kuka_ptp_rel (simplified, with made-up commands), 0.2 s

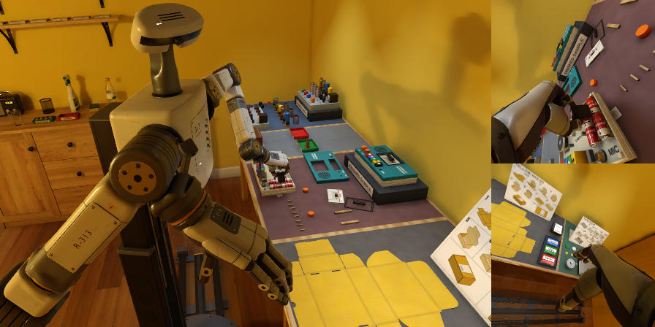R joints -50 71 96 119 93 -98 10, 326 -502 491, 0 0 -100, 100 0 0, 96, tips 15 -12 123, 21 106 124, 4 106 125, -13 107 122, -28 104 102. L joints 28 88 -92 127 -17 -72 100, 310 481 92, 4 46 -89, -96 -24 -17, 14, tips 16 -26 124, 15 -66 125, 7 -45 63, -11 -43 56, -22 -42 51. Torso joints 819. Base. Camera 408 -871 891, -16 86 -48, 99 16 -5

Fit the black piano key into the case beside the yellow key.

L: PTP_REL {A1 -3.73, A2 1.44, A3 -2.70, A4 0.69, A5 -4.69, A6 -5.91, A7 -1.26}
L: GRIP(0.5)
